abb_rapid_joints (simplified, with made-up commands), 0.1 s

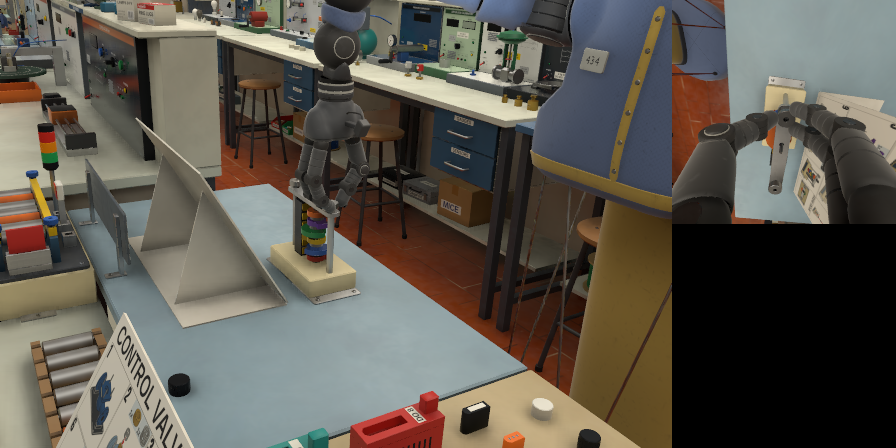R joints 109 36 -109 118 -77 10 167, 664 -147 186, -1 0 -100, 100 6 -1, 13, tips 0 -19 176, 15 16 178, -15 17 178. Torso joints 692. Base. Camera 1208 801 567, -47 -80 -37, -87 49 3
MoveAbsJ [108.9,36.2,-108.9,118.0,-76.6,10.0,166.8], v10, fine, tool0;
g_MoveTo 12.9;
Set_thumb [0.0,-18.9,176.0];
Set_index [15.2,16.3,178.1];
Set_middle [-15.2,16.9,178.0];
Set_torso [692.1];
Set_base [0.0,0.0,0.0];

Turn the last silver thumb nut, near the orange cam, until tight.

MoveAbsJ [110.5,35.9,-110.9,118.2,-75.0,10.8,165.2], v80, fine, tool0;
g_MoveTo 14.3;
Set_thumb [0.0,-20.3,176.0];
Set_index [15.2,18.0,178.1];
Set_middle [-15.2,18.4,178.0];
